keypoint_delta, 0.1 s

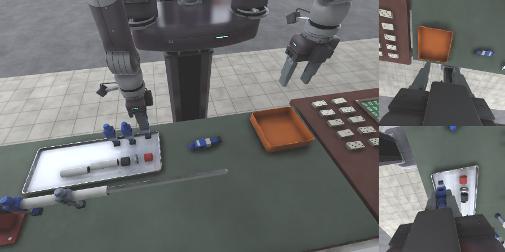R -161 470 400, 0 100 -1, 17 -1 -98, 24. L 294 335 436, 0 100 -1, -99 0 -16, 56. Base. Camera 1390, -1 78 63, 100 2 0

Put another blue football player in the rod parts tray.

R494518499501501495499501505 L500500500 B500500500
